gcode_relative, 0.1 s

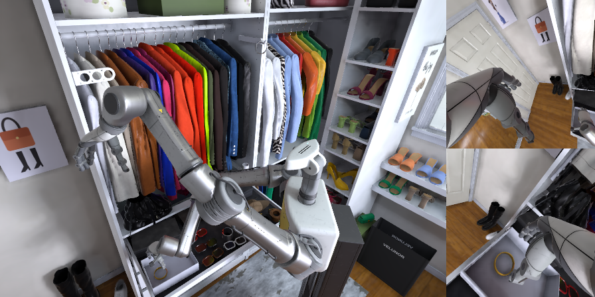R 715 76 114, 0 0 -100, 83 -56 0, 83, tips 11 2 134, 25 101 135, 7 101 135, -11 101 131. L 698 241 820, 0 0 -100, -100 0 0, 104, tips 9 10 133, 25 -112 135, 6 -113 135, -11 -113 131. Camera 269 774 1234, 13 -85 -52, -99 -16 0

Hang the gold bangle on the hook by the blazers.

T1 G91 G1 X-0.5 Y-0.3 Z-12.6 A0.0 B0.0 C0.0 S82.9
T2 G91 G1 X0.1 Y-0.4 Z0.0
